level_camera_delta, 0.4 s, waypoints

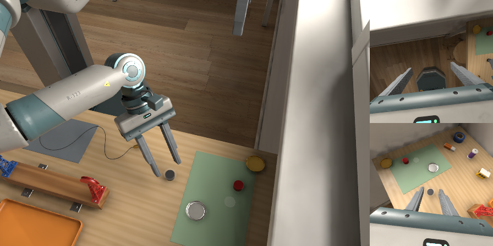R -53 668 321, 31 84 -45, -83 0 -56, 49. L 147 482 669, 0 100 0, -27 0 -96, 128. Camera 724, -1 83 56, 100 1 0

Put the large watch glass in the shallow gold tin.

R508530491500501499500 L500500500500500500500
